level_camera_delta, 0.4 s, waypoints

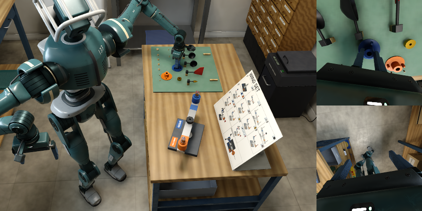R -406 917 561, 0 100 -1, -98 -1 -19, 110. L 167 1142 1406, 1 100 0, -36 0 -93, 28. Base. Camera 1182, 3 74 67, 100 -4 0

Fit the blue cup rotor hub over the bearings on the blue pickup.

R500500500 L500480500500500500472 B500500500
